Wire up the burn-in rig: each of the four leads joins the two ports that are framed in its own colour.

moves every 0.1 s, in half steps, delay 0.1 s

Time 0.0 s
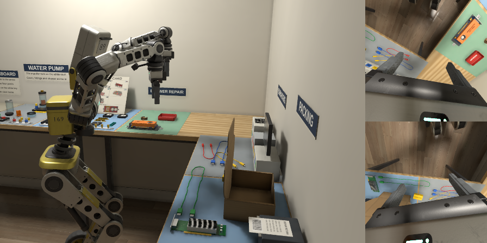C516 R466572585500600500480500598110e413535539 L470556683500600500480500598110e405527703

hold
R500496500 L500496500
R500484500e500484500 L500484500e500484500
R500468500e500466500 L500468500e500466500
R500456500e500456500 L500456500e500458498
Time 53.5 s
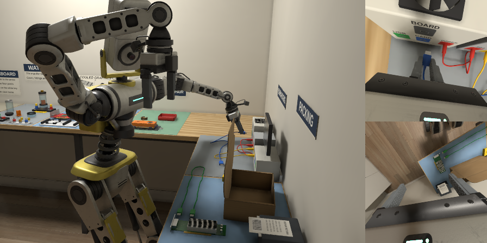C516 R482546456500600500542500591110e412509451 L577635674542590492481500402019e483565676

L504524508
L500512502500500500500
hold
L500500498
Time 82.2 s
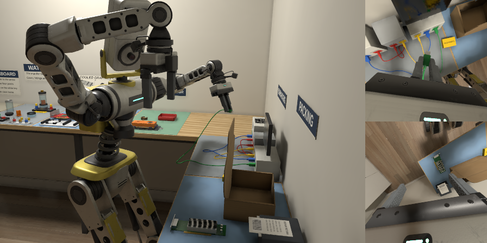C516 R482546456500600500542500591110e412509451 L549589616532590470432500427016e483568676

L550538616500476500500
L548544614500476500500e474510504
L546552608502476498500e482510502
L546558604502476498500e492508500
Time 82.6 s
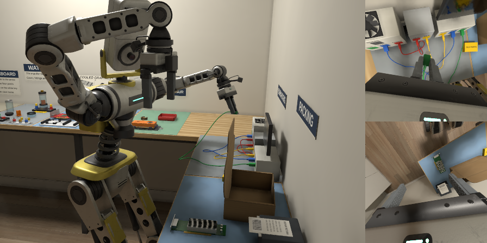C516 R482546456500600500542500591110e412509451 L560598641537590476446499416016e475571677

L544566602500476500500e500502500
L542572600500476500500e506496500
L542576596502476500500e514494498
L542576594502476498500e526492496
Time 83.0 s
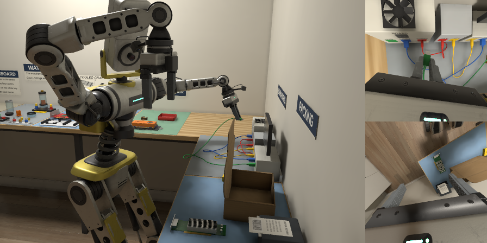C516 R482546456500600500542500591110e412510451 L569613664540590483462499407016e475571677

L542576592500476498500e536494492
L538578588500478500500
L534570572502482500500
L526560556502486500500
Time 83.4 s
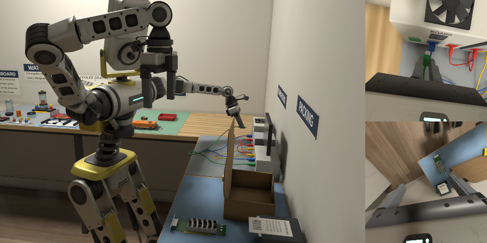C516 R482546456500600500542500591110e412509451 L577630683542590490479499402016e483569676

L516542534502492498500
L508526516
L504514504
hold
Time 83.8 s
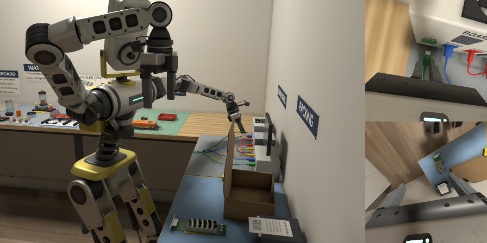C516 R482546456500600500542500591110e412509451 L580639690543590493483500401016e491566673

hold
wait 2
L510500500498498500500
L520502498498496500500
L522502498
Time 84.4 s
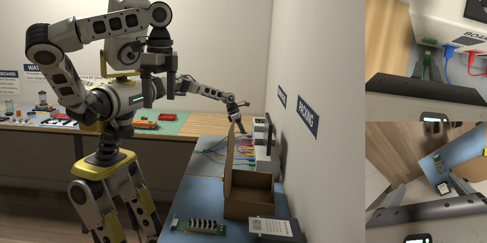C516 R482546456500600500542500591110e412509451 L581639690544590493484500401016e493566672

L520500498
L520498498
L520500498e522500486
Re502506500 L518502498e518506488
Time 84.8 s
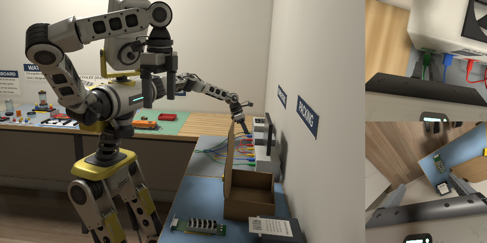C516 R482546456500600500542500591110e412509451 L586639689544590493485499401016e499563669

L522500496500500498500
L530502494500500494500
L534502494500498492500
L534502494
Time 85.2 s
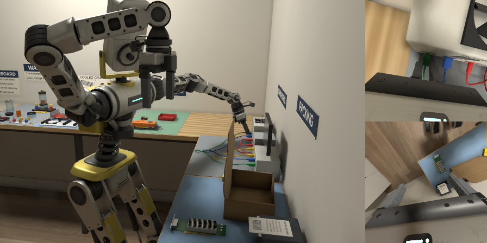C516 R481546456500600500542500591110e412510451 L587639689542590493485499401016e503564667

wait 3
L526502494
L524502496
hold
hold
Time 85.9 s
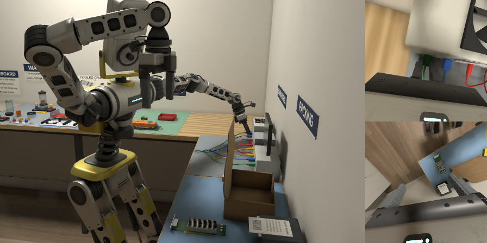C516 R481546456500600500542500591110e412510451 L588639689543590493485499401016e504564666

hold
L514500496500500496500
L504500500500500500515
L502500500
hold
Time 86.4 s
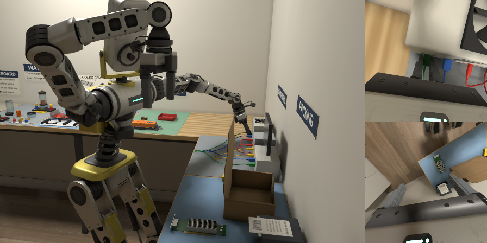C516 R482546456500600500542500591110e412510451 L589639689543590493485499401027e503564667

hold
L498496500
L500484500
L498466500
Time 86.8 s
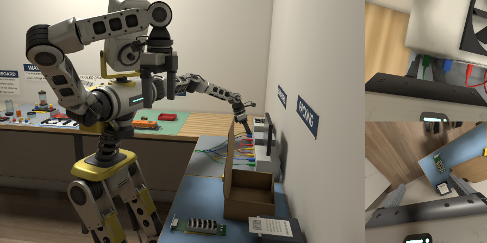C516 R482546456500600500542500591110e412510451 L589639689543590493485499401031e503564667

L490436500
L482410502
L474406506
L468420508
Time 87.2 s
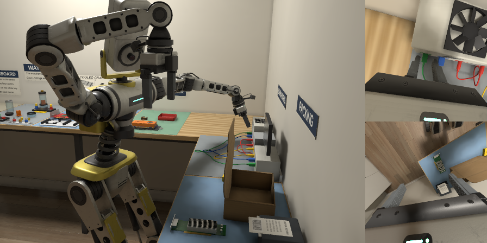C516 R482546456500600500542500591110e412510451 L587626689543590493485499401031e495564671

L474444506
L484466502
L494484500
hold
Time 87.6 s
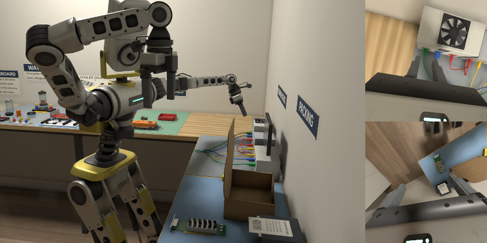C516 R482546456500600500542500591110e412510451 L581612690543590493485499401031e489567674

hold
hold
hold
hold
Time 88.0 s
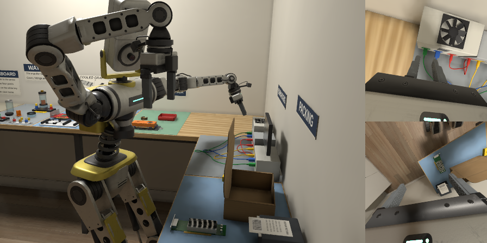C516 R482546456500600500542500591110e412510451 L581612690543590493485499401031e489567674

hold
hold
hold
hold
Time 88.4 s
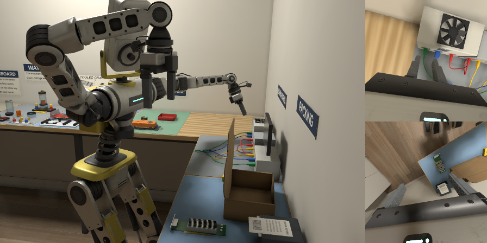C516 R482546456500600500542500591110e412510451 L581612690543590493485499401031e489567674

done
